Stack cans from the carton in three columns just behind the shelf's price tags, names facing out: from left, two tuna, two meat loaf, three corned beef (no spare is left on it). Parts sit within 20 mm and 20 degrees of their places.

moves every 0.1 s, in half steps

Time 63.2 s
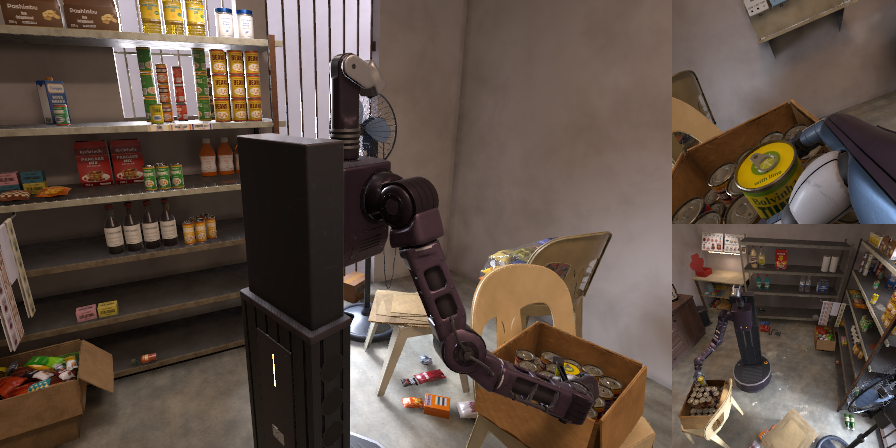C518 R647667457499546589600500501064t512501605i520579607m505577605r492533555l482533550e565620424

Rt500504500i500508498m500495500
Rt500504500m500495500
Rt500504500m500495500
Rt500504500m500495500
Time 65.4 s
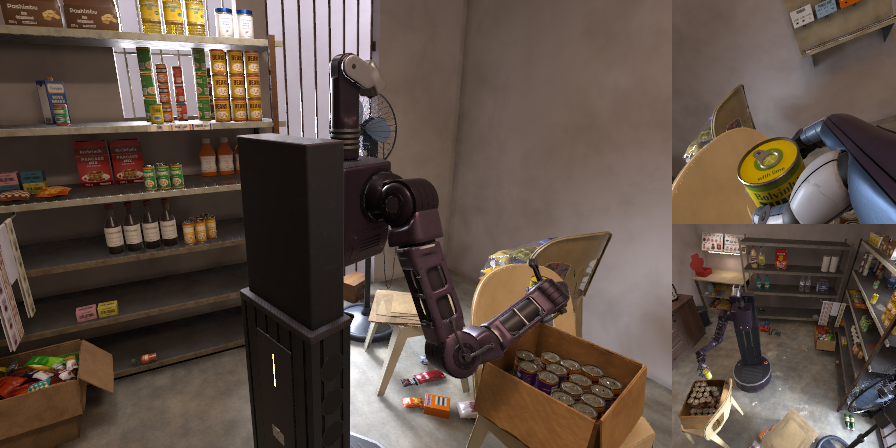C518 R638621488490547588599500512046t513513605i519572608m506571606r492534548l482535543e561620422

R461390604500490500500t500527493r500501499e546500568
R458386598500488500500
R453384588500490500500e570478544
R449378583502490500500e590456518
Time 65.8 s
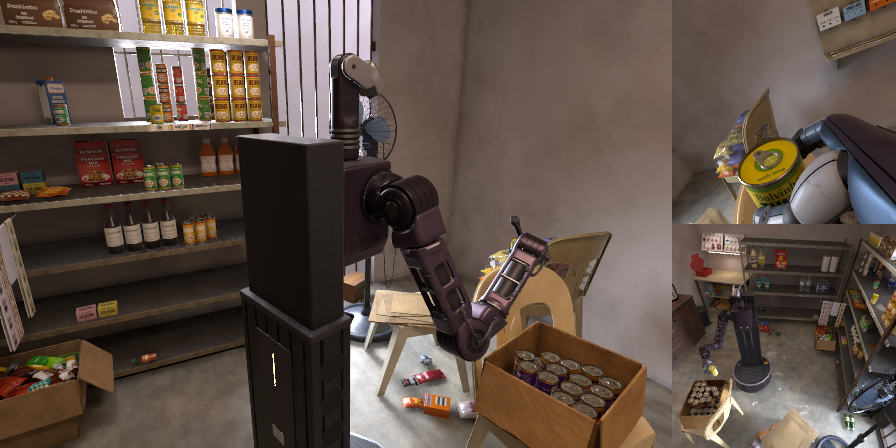C518 R631601507484547587598500518046t513513605i519572608m506571606r492535548l482535543e571619434

R442376573502490500500e608434499
R440372567502490500500r499501499e618414500
R437374558500490500500e619398508
R432370552500490500500e616382520
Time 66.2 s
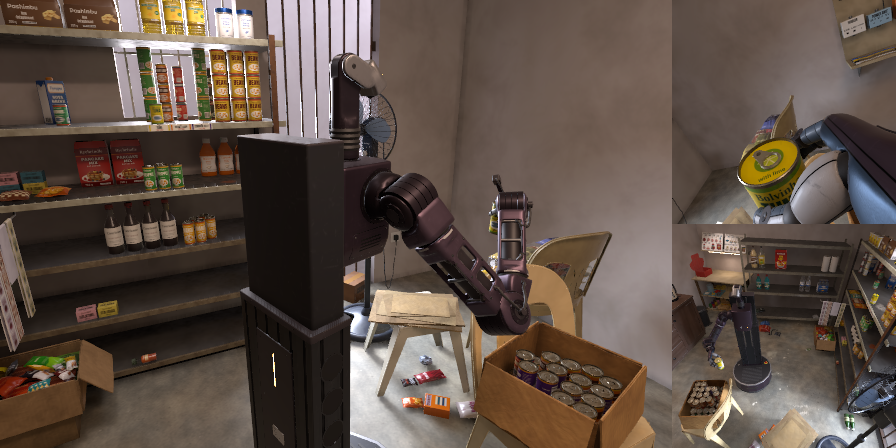C518 R620575522479546586597500524046t512513605i519572608m506571606r491535547l482535543e592605434

R430368544500490500500e607370529
R427366540500492500500e595354536
R427366538500492500500e581336535
R427364538500492500500e565318532
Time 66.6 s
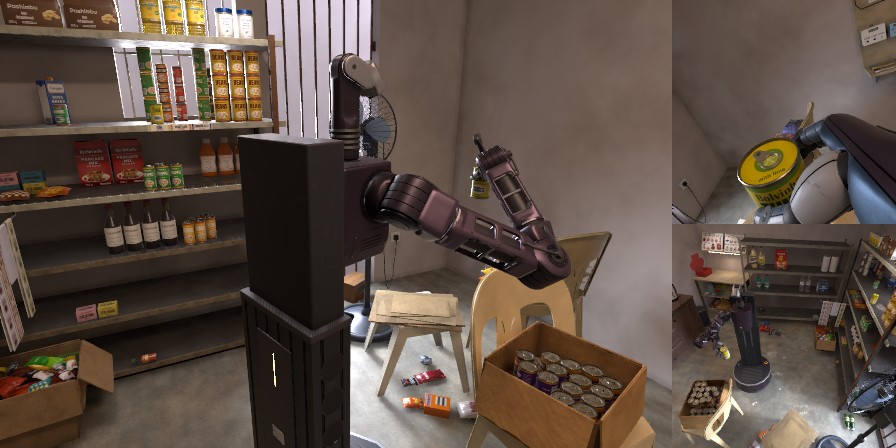C518 R606550531474546585596500529046t512513605i519572608m506571606r491536547l482535543e611578441

R429368536500492500500e541316533
R429366536500492500500
R427364536500490500500e499332540
R425366539500490502500e483338536
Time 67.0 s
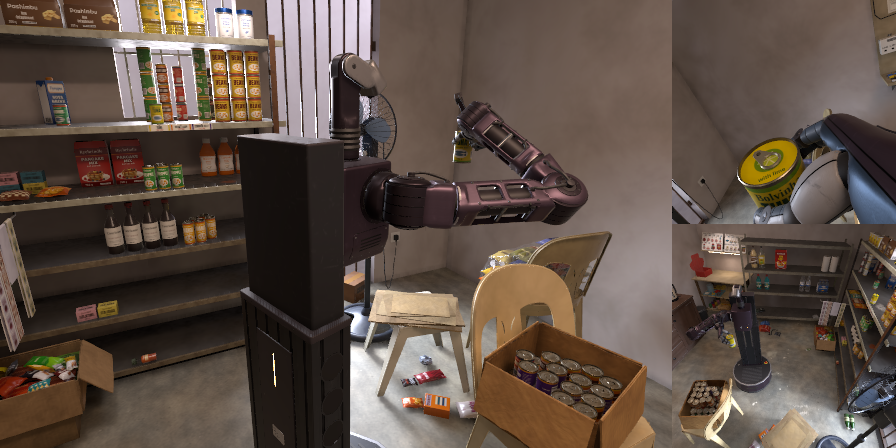C518 R593526538470547583594500534046t512513605i519572608m506571606r491536547l482535543e616545449

R427366536500492500500e466338525
R427366536500492500500e452346520
R433376534500492500500e443362513
R440394529502492500500t502527493i501497500m499477493r500501500e445390509
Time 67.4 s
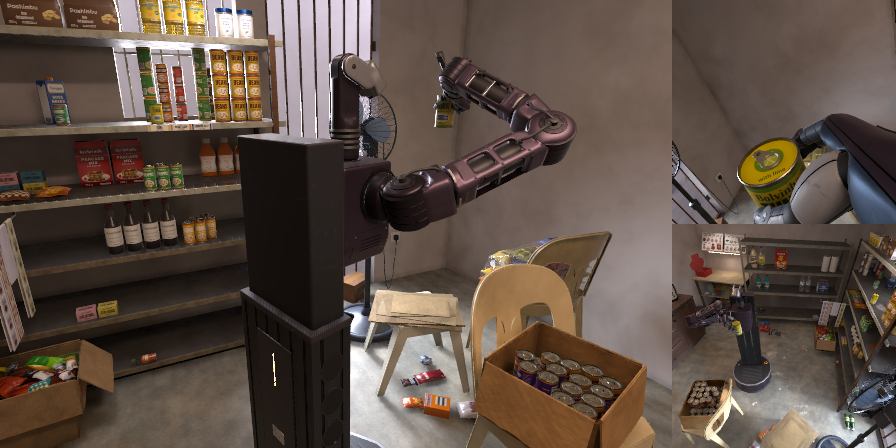C518 R581502545466547582592500538046t512513605i519572608m506571606r491536547l482535543e608516454

R460428520e460430503
hold
R494490503
hold
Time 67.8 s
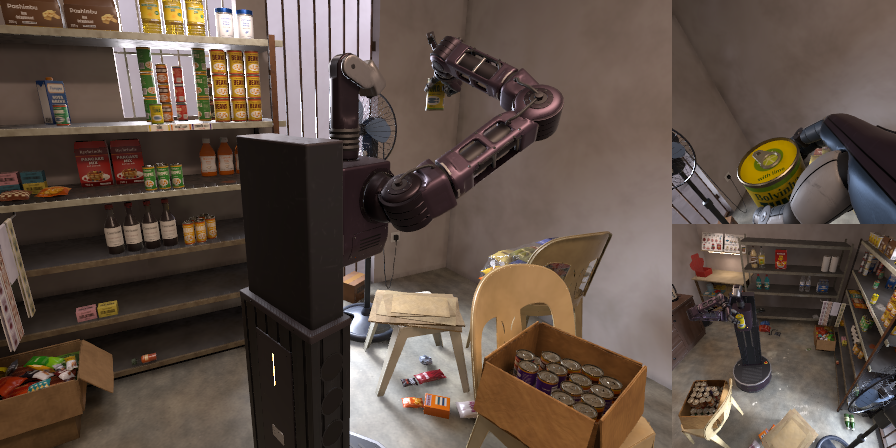C518 R576493548465546581592500540046t513513605i520572607m506571606r491536547l482535543e603507455

hold
hold
hold
R494498501
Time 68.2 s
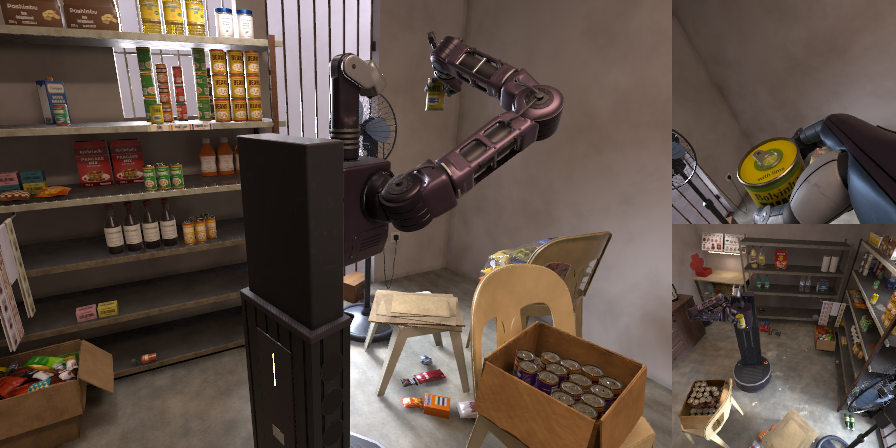C518 R576493548465546581592500540046t513513605i520572607m506571606r491536547l482535543e603507455

hold
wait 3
B501504503
B504510508
B506516513
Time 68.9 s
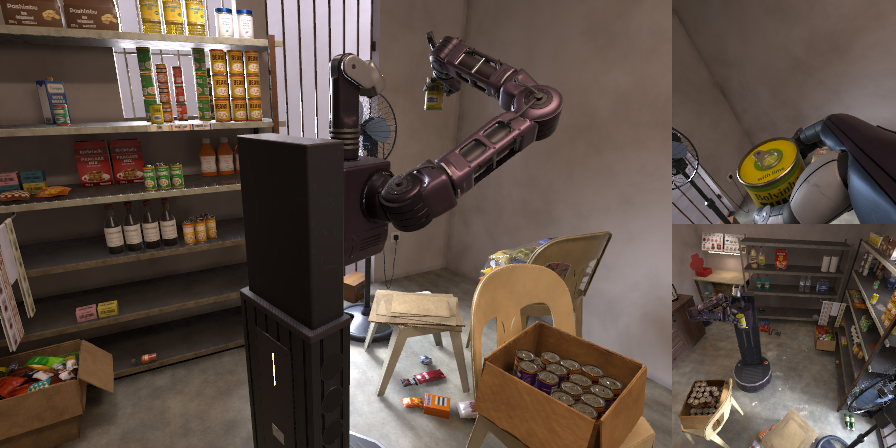C518 R574492549464546581591500541046t513513605i520572607m506571606r491536547l482535543e602507458

B509522518
B511529523
B513535528
B514541533
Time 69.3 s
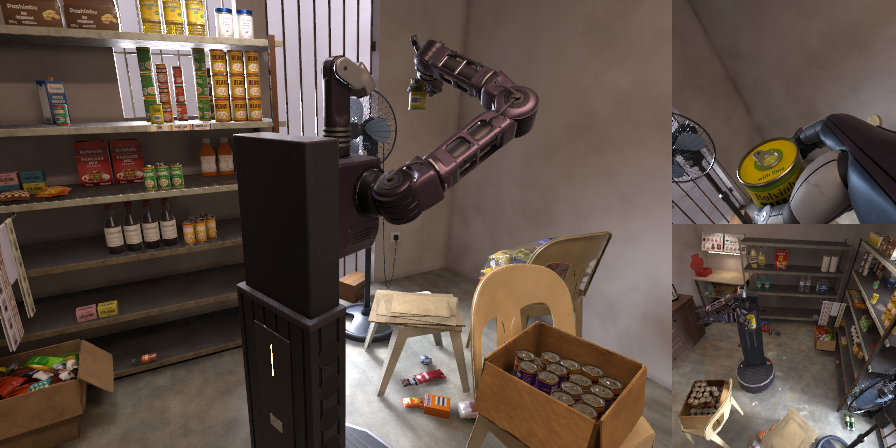C518 R564493565459546579589500547046t513513605i520572607m506571606r491536547l482535543e598507475

B516546537
B518551541
B520555544
B521559548
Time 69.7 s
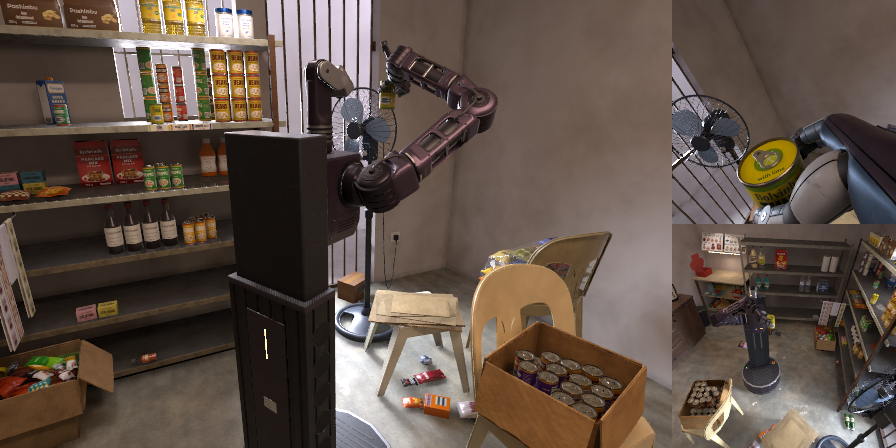C518 R546493588451546574584500555046t513513605i520572607m506571606r491536547l482535543e587507506

B522562550
B523566553
B524570556
B524572558
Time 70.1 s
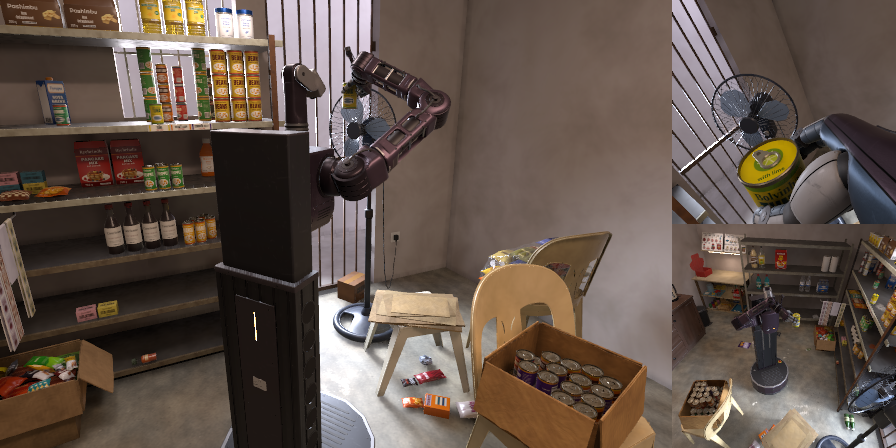C518 R512493623440546565573500568046t513513605i520572607m506571606r491536547l482535543e568507544

B524572558
B524574559
B525574558
B525575559
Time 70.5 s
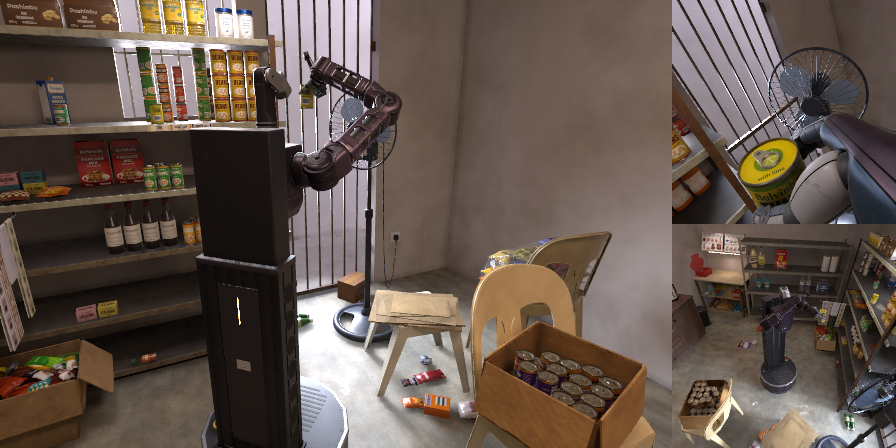C518 R477493648431546556563500578046t513513605i520572607m506571606r491536547l482535543e540507583

B525573559
B524573559
B524571557
B523567553
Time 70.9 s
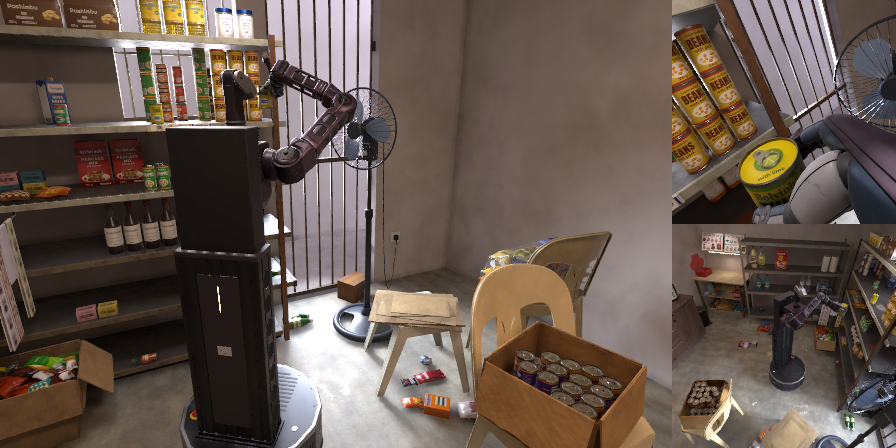C518 R427493673422546542547500588046t513513605i520572607m506571606r491536547l482535543e506507616

Rt503527493i499496500 B522564552
B521561549
B520557546
B519553542
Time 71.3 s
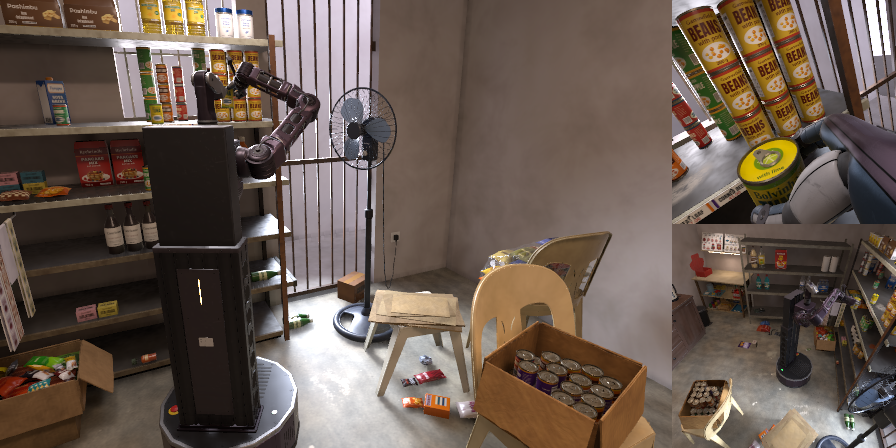C518 R392493684417546532536500593046t515513605i519572607m505571606r491536547l482535543e473507640

B517547538
B515543535
Rt500527493 B513538530
B512532525
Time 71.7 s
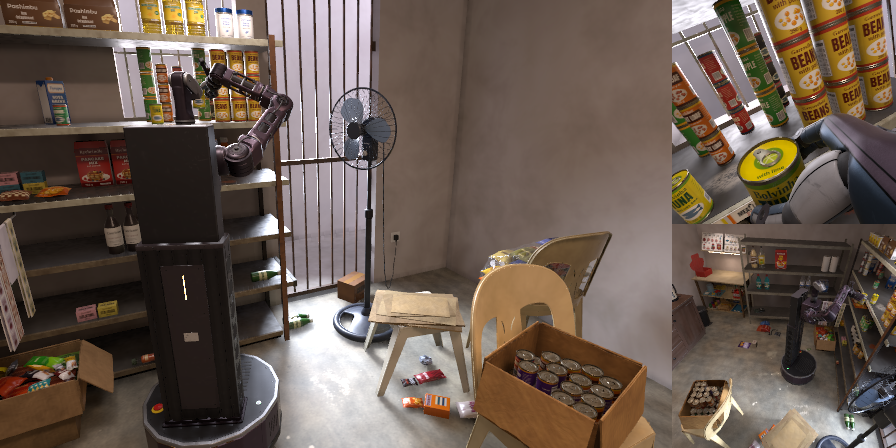C518 R357493690414546522525500597046t515513605i519572607m505571606r491536547l482535543e448507654

B510525520
B507519516
Rt499527493i501496500 B505513511
hold
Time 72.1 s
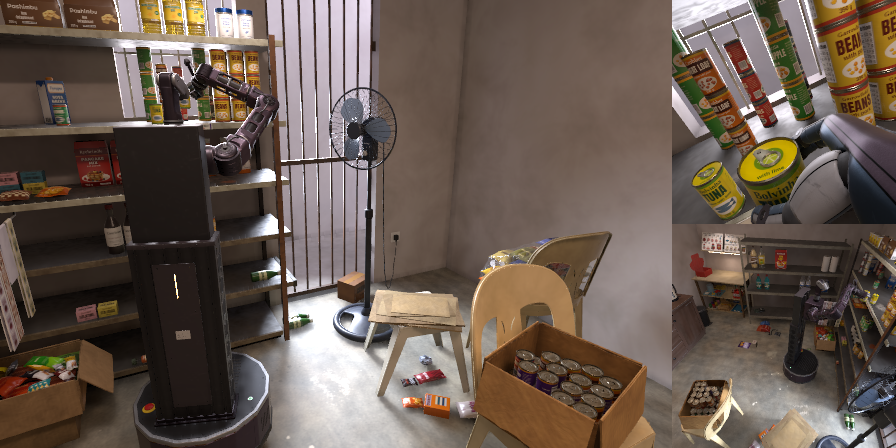C518 R344493691413546518520500598046t515513605i519572607m505571606r491536547l482535543e435507660

hold
hold
hold
hold
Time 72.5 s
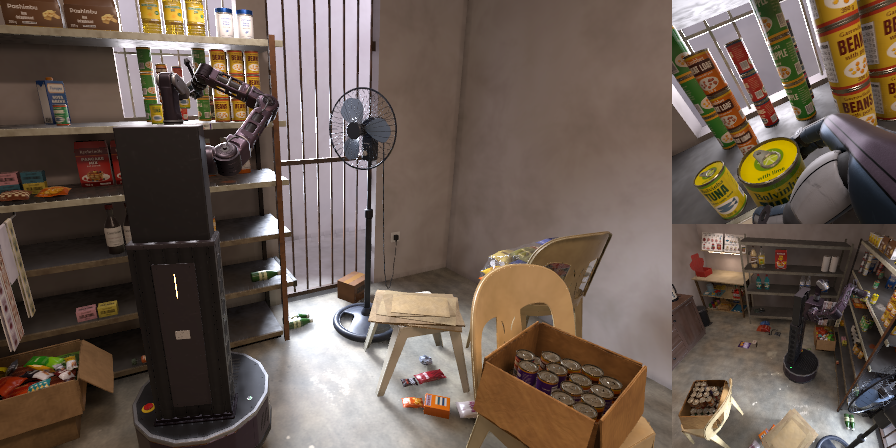C518 R344493691413546518520500598046t513513605i520572607m505571605r491536547l482535543e435507660

hold
R466480507e475474492
R441462517e448450480
R418450525500502500500e424442479
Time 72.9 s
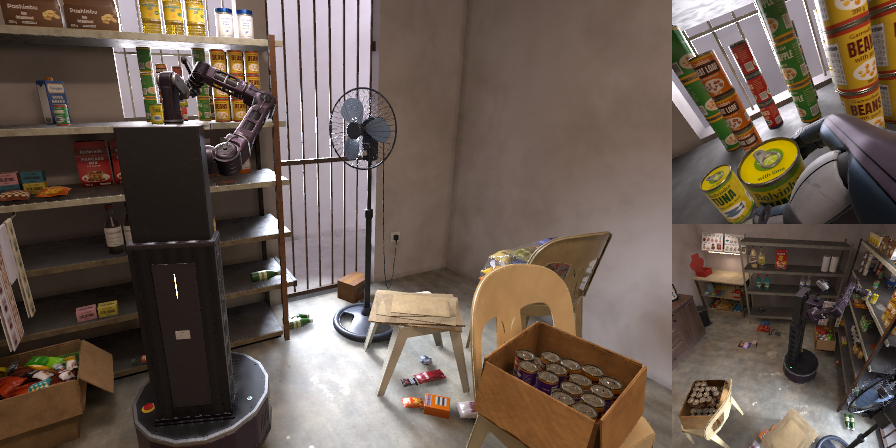C518 R339490693413546518520500598046t513513605i520572607m505571605r491536547l482535543e431503659

R410454530e413456488
R415468534
R421486537
R423496537
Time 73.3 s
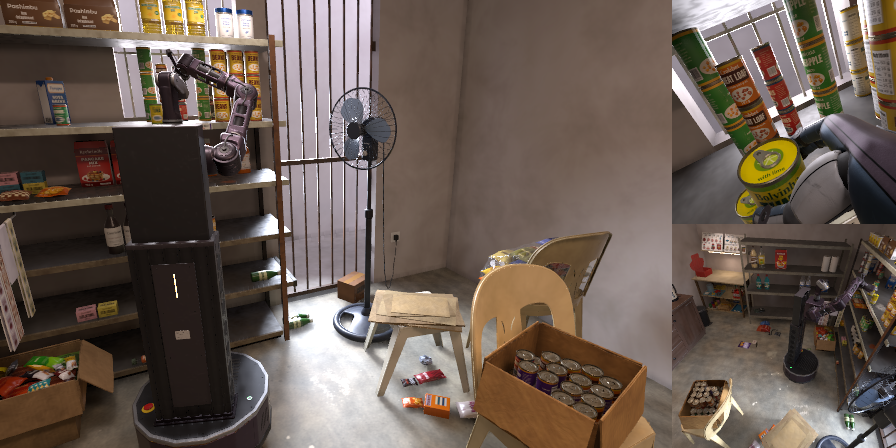C518 R325483699413547518520500598046t513513605i520572607m505571605r491536547l482535543e414497658

R423502537
R421502535
R427504534
R442508525
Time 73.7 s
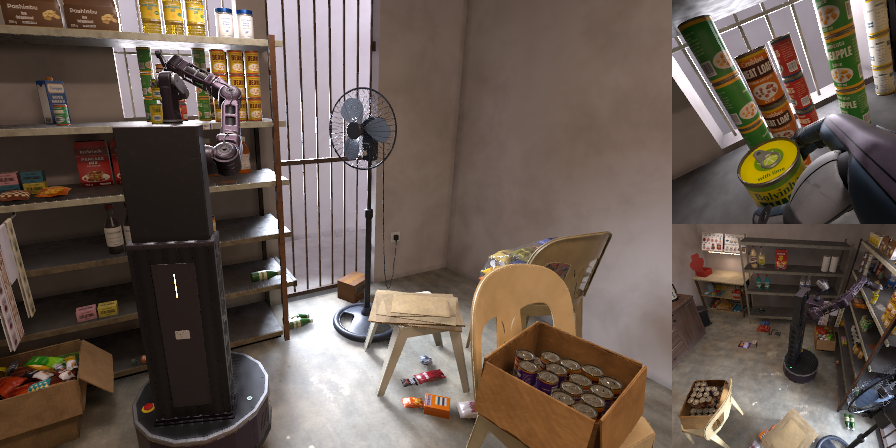C518 R309484707413547518520500598046t513513605i520572607m505571605r491536547l482535543e398499659

R463512515
R484514505
R496516500t500521495i500498500m499482496
Rt500507499i500499500m500494499
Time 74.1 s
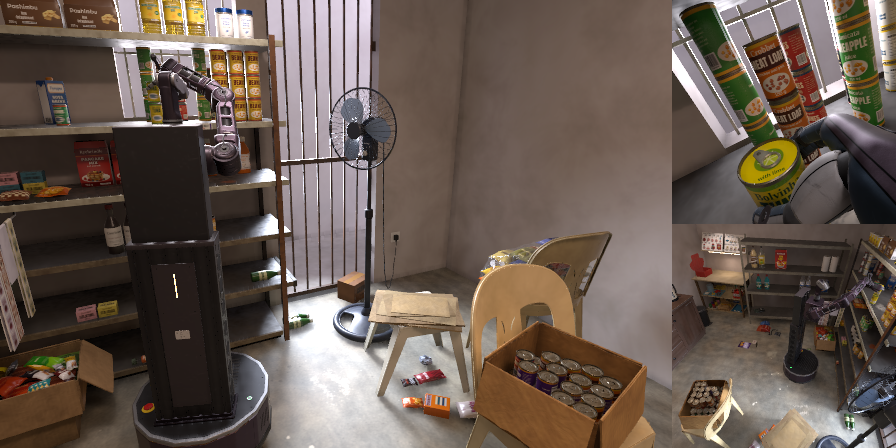C518 R304487710413546518521500598046t513513605i520572607m505571606r491536547l482535543e394501660

Rt500499500i500501500m500501500
Rt500497500i500503501m501503500
Rt500496500i500505500m500505500
Rt500488500i500509499m500507500r500498502l500500502
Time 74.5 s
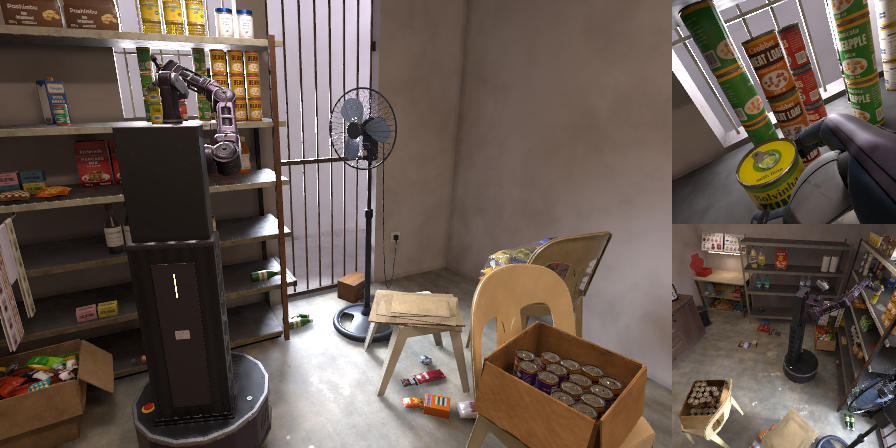C518 R304487710413546518521500598053t513509605i520576608m506574606r491536547l482535543e394501660

R500500498t500490500i500509498m500504500r500499502l500499503
Rt500494500i500509498r500498505l500498505
Ri500503499r500499503
Rt500501500i500497500l500500503
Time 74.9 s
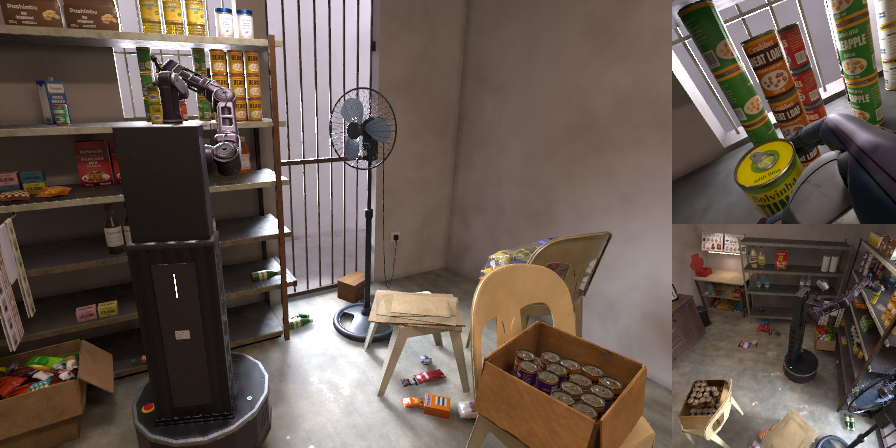C518 R304487710413546518521500598069t513500605i520584606m505578606r491534552l482533548e394501660

Ri500494500r500500502l501500501
Ri500495499l501500501
Rl501500501
Rr500500502l500500501
hold
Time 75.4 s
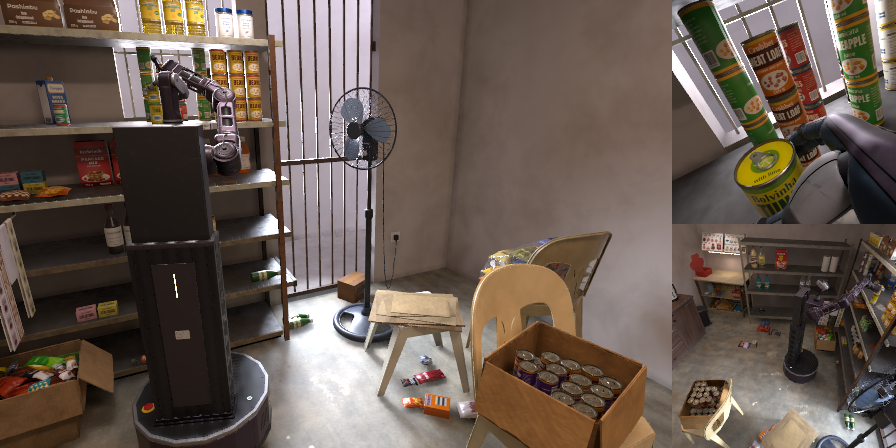C518 R304487710413546518521500598065t513501605i520577605m505578606r491534554l482533549e394501660

hold
R504500496t500499500i500501500m500501500r500500501
R523496492e528492498
R549494488
R567490484
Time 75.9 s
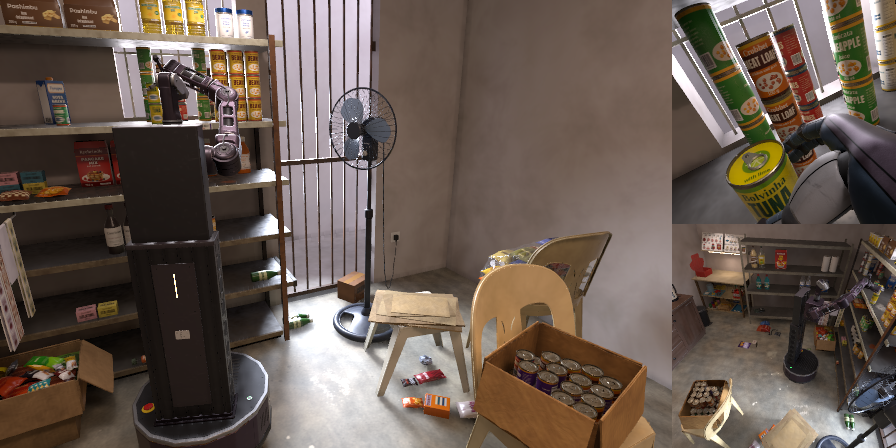C518 R307487709413546518521500598066t513500605i520578605m506579606r491534555l482533550e399500660

R573490480t500497500i500503500m500503500
R576490469
R579490457
R587488440i500501500e595490482
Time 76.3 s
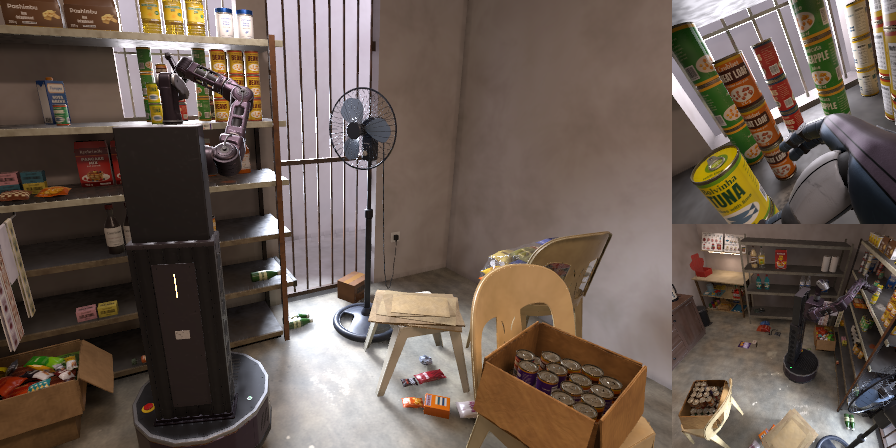C518 R321486705413546519521500598071t513497605i520581605m506581606r491534555l482533550e414499660

R592488430e596490474
R586488432e588494470
R571492442e572494470
R541494464e544494476
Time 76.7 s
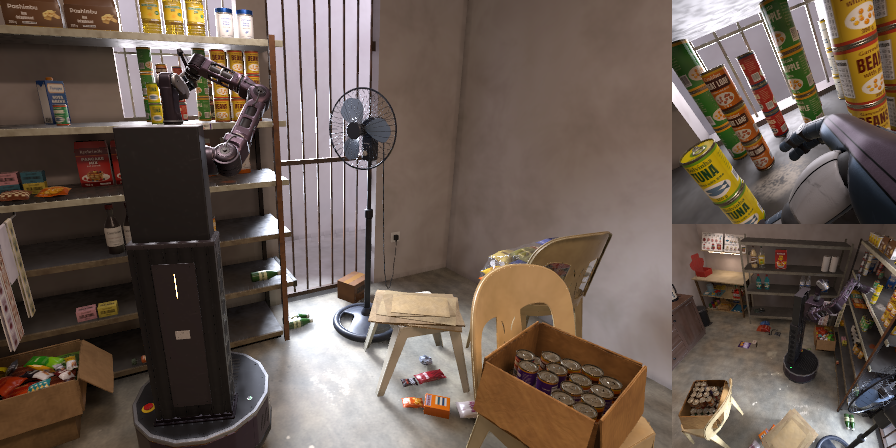C518 R339483692413546519521500598072t513497605i520581605m506582606r491534555l482533550e430498654

R515498485
hold
R496500500
hold
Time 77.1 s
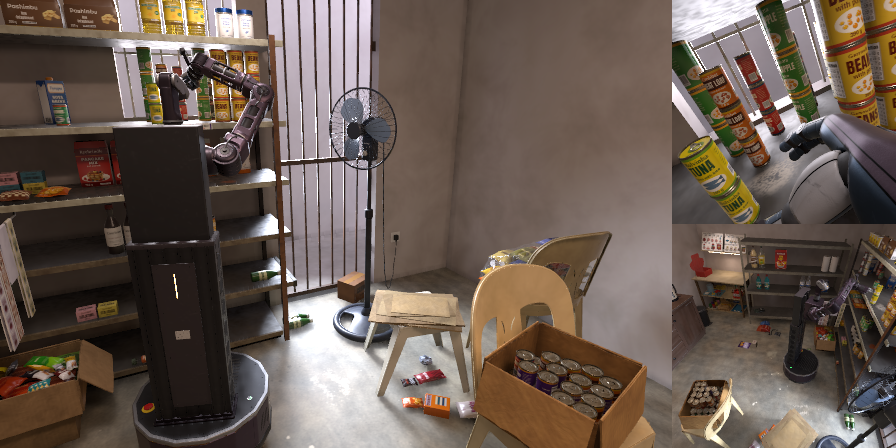C518 R341483690413546518521500598072t513497605i520581605m506582606r491534555l482533550e433498653

hold
hold
R500498498
hold
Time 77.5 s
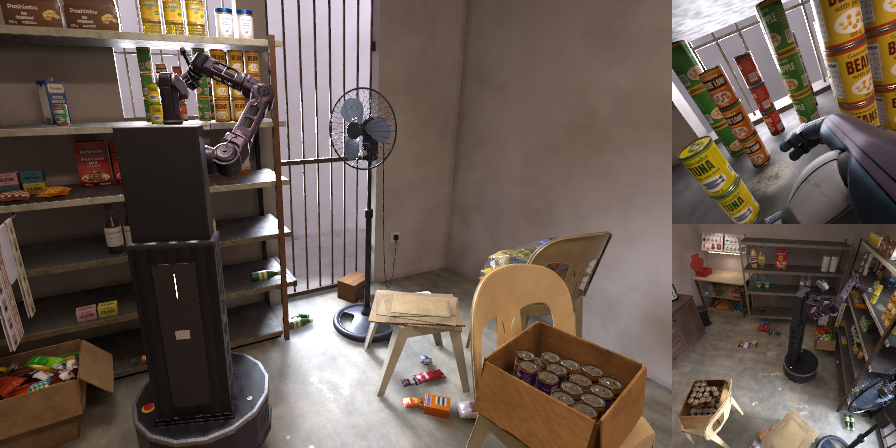C518 R342483690413546518521500598072t513497605i520581605m506582606r491534555l482533550e433498653

hold
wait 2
Rt500499500i499501500m499495499
Rt500497500i497504500m499476493
Rt500495499i494506499m499463478
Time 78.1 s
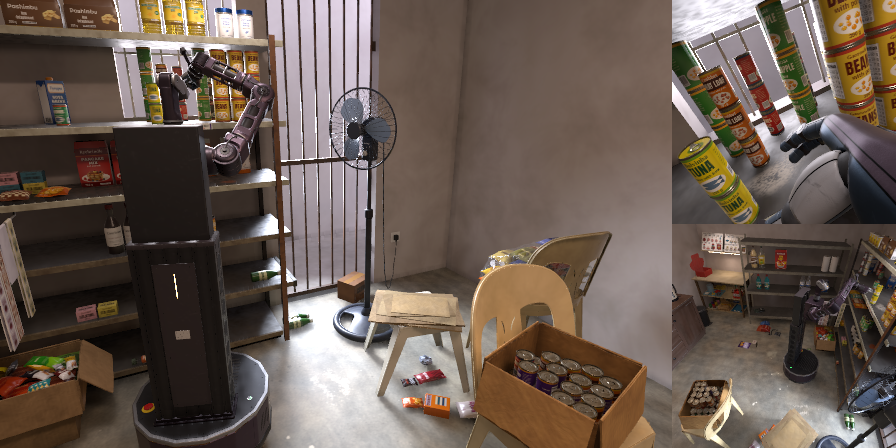C518 R342483690413546518521500598070t513495605i519583605m505573604r491534555l482533550e433498653

Rt500494499i494506499m500463462
hold
Rm501492480
Rm501498492
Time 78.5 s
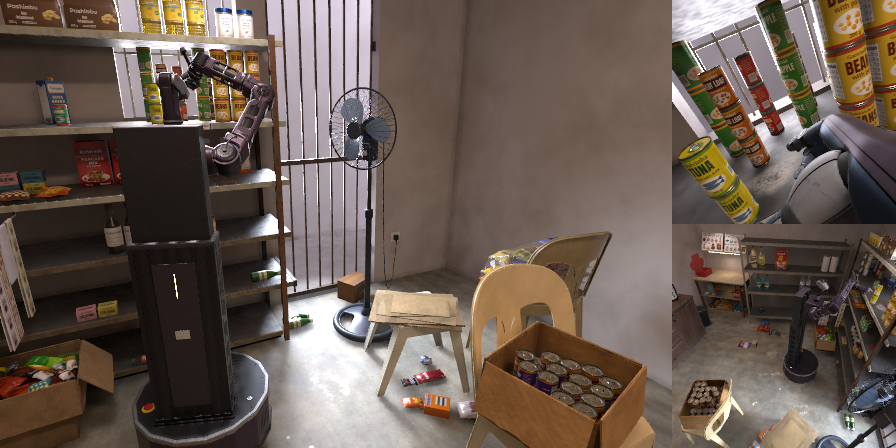C518 R342483690413546518521500598060t513490603i513588604m505537567r491534555l482533550e433498653

hold
Rt500503501i499497501m500500498
R503500486t500514501i499488501
R512500471i500488501e519492482
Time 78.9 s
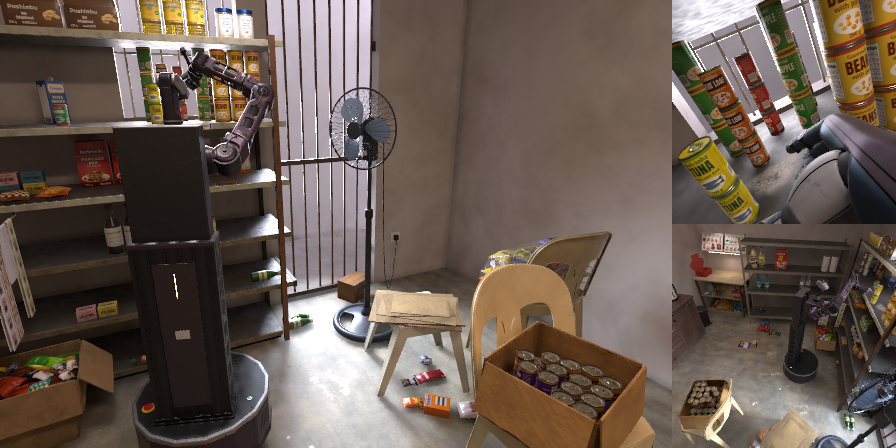C518 R342483689413546518521500598053t513494604i512583606m505536563r491534555l482533550e433498653

R513500467t500507501i500496501e520488480
Rt500500499i500502500
Rt500505500i500496500
Rt501518499i501482499m500500498r500500498l501500499
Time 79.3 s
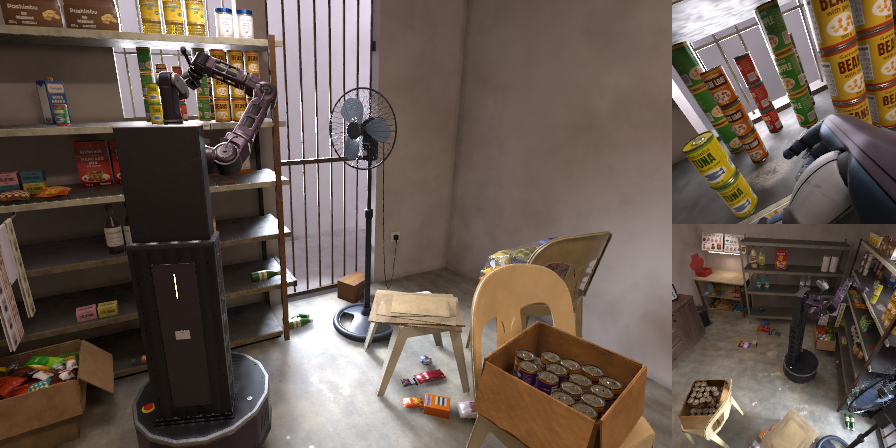C518 R344483685413546519521500598043t513501605i512578606m505536562r491534555l482533550e436496650

Rt500501500i500503499m500500499r500500499l501500500
Rt500497500i500504499m500500501r500500501
Rm500500501r500500501l500500501
B500499499
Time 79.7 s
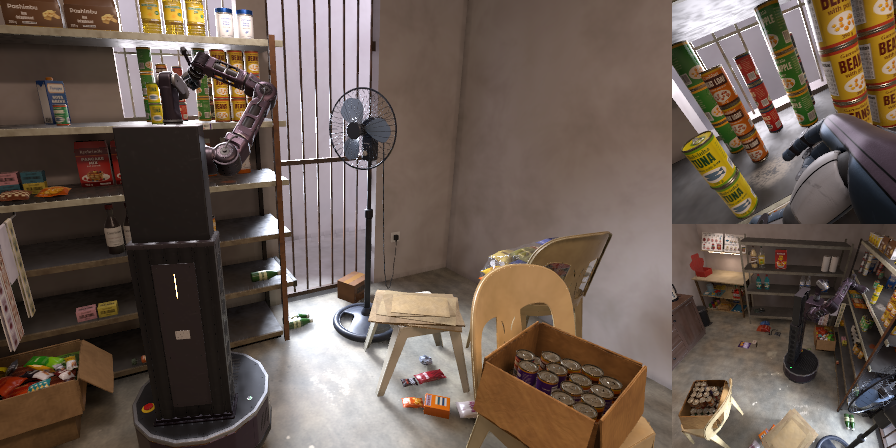C518 R344483685413546518521500598038t513505605i513575605m505536562r492534555l482533550e436496650

B499495497
Rt500499500 B497490493
B494483489
R506498495 B493478485
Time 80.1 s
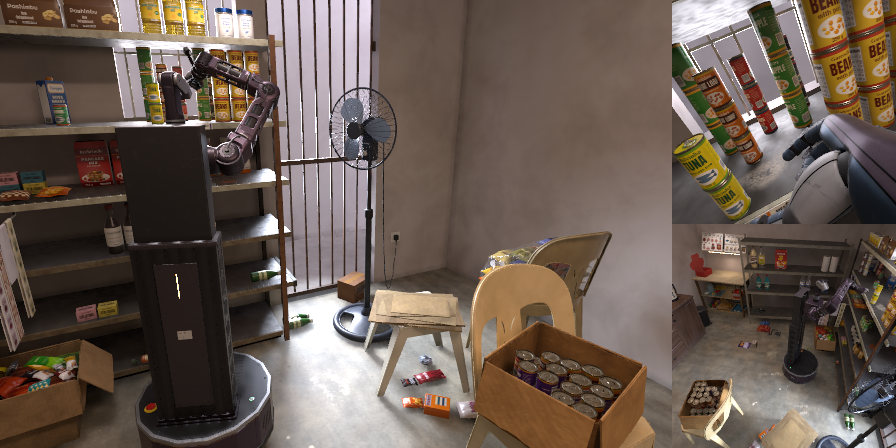C518 R349483685414546520522500597039t513504605i513575605m505536562r492534555l482533550e441496648

B491472482
B489468479
B487462475
B486458472
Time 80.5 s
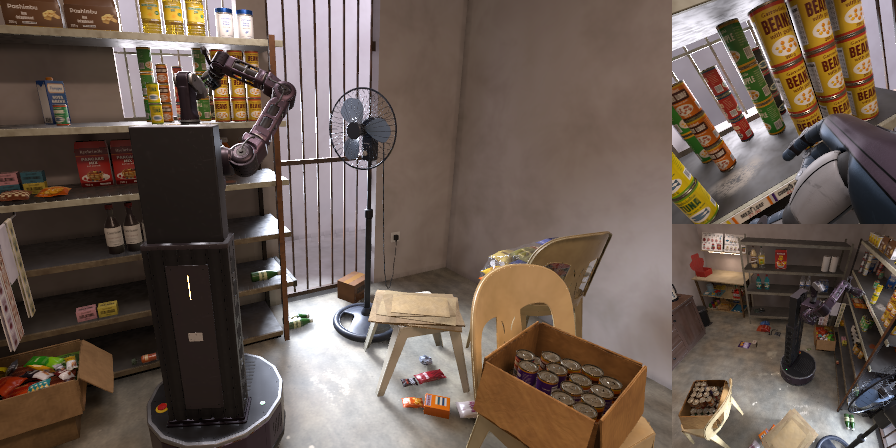C518 R369483683415546525528500596039t513504605i513575605m505536562r492534555l482533550e458496641

B485452468
B483449466
B481445463
B480443462
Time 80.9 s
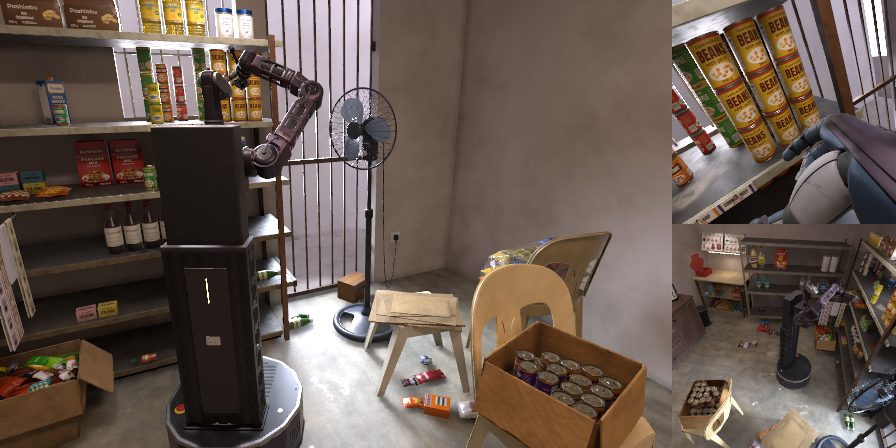C518 R400483678418546533537500593039t513504605i513575605m505536562r492534555l482533550e485496628

B479438459
B478436457
B477434456
B476433455
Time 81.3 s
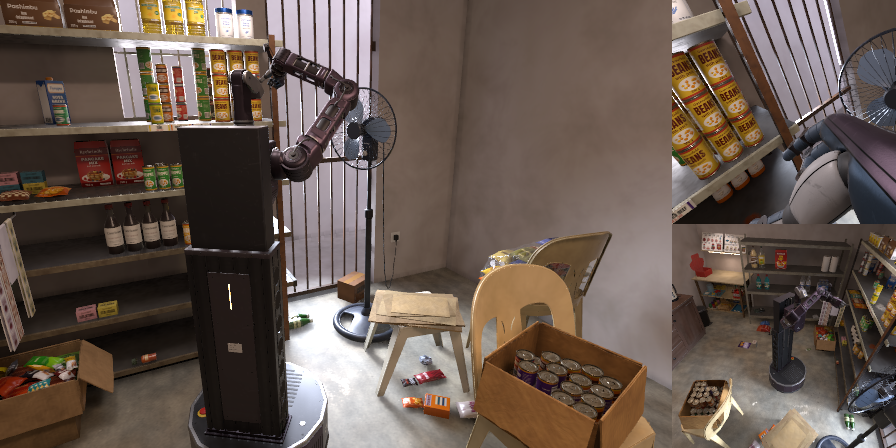C518 R439483668422546543548500588039t513504605i513575605m505536562r492534555l482533550e516496607

B476430453
B476430453
B475430453
B475431454
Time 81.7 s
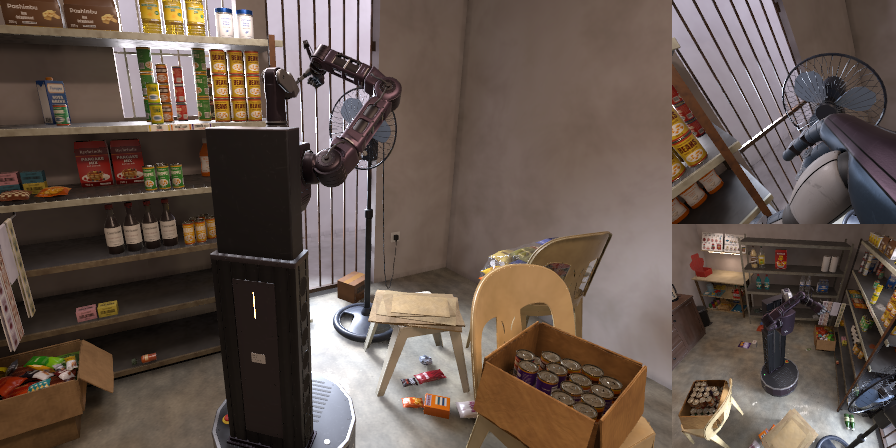C518 R474483653428546551558500582039t513504605i513575605m505536562r492534555l482533550e548496580

B475430453
B476431454
B476432455
B477434456
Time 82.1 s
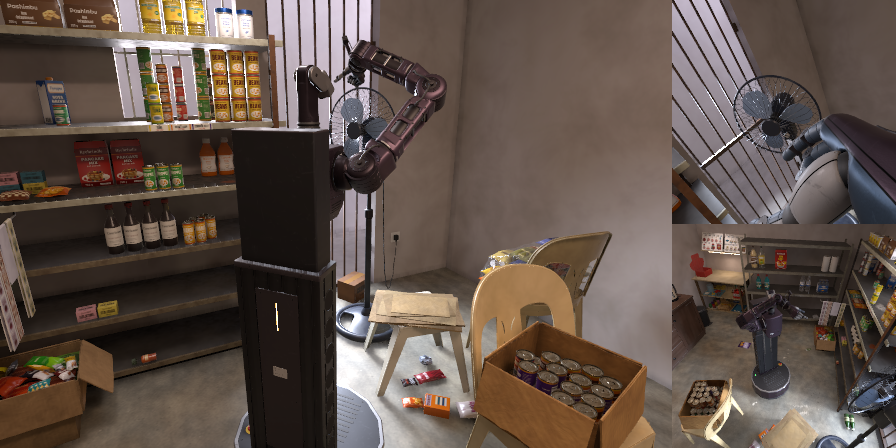C518 R512483631435546560568500573039t513504605i513575605m505536562r492534555l482533550e576496550

B478437457
B480440459
B481444462
B482447465
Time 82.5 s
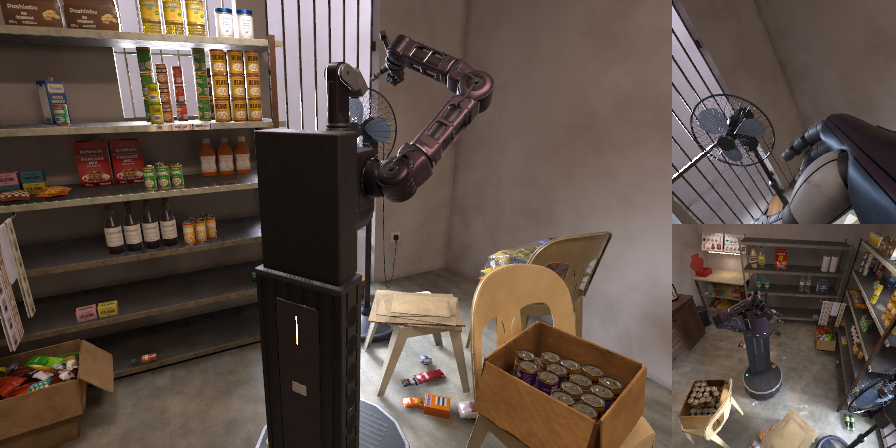C518 R543483607443546568576500565039t513504605i513575605m505536562r492534555l482533550e597496520

B483451468
B485455470
B487460473
B489465476
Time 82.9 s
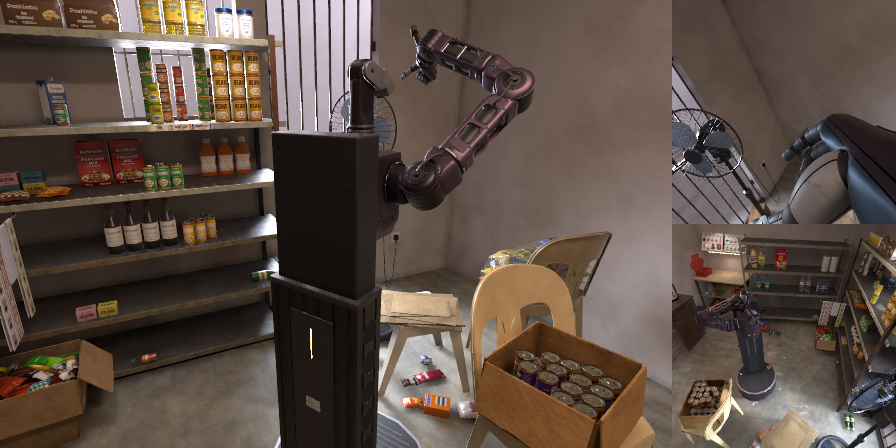C518 R565483587449546573582500557039t513504605i513575605m505536562r492534555l482533550e610496496

B490470480
B492475484
B494480488
B496486491
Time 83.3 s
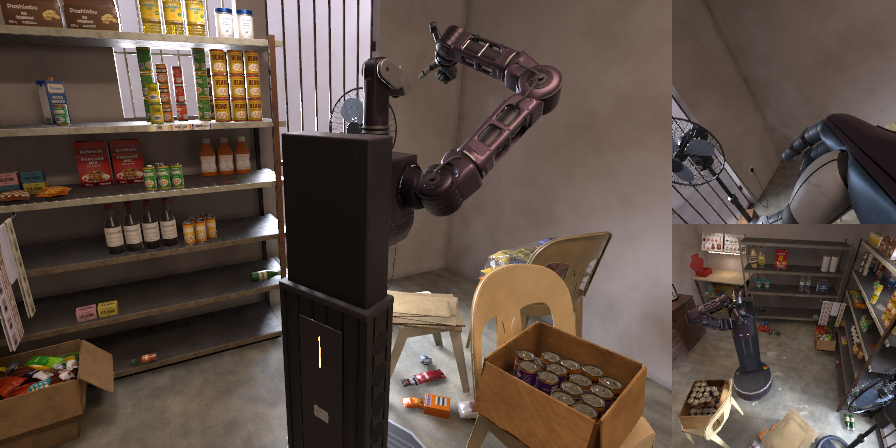C518 R578483573453546575585500553039t513504605i513575605m505536562r492534555l482533550e616496482

B497492494
hold
hold
hold
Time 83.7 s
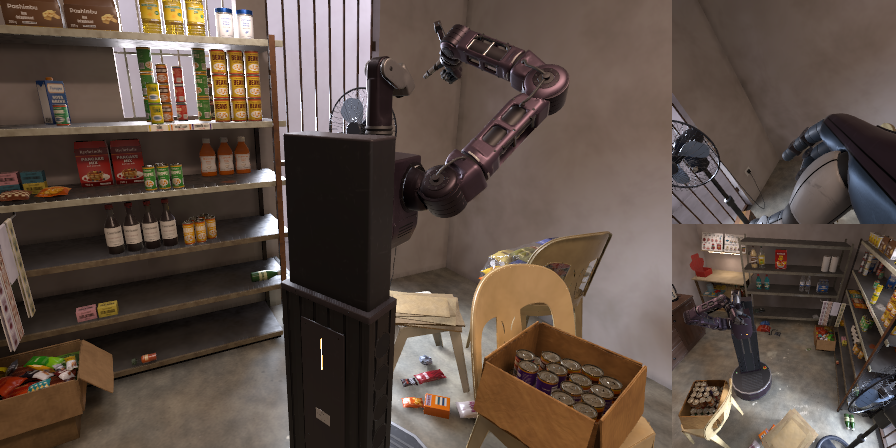C518 R580483570454546576586500552039t513504605i513575605m505536562r492534555l482533550e617496479

hold
hold
hold
hold
